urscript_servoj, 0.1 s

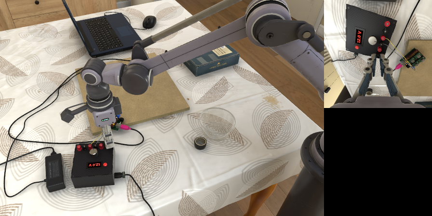R joints -11 52 122 0 90 -30, 578 108 81, -1 0 -100, 65 -76 -1, 9. Camera 242 555 715, 26 -68 -69, -93 -36 -1
servoj([-0.1845, 0.9094, 2.1352, 0.0025, 1.5775, -0.5224])
rq_move(233)

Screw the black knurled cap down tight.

servoj([-0.1901, 0.9043, 2.1402, 0.0050, 1.5754, -0.0145])
rq_move(240)
